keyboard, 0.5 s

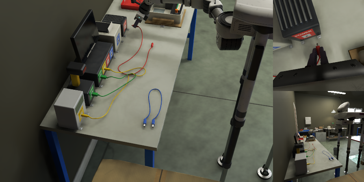R -35 1261 1924, -41 90 14, 34 1 94, 12. Base. Camera 1314, -2 69 72, 100 2 0

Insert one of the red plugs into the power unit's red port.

> a5 r1 q3 x12
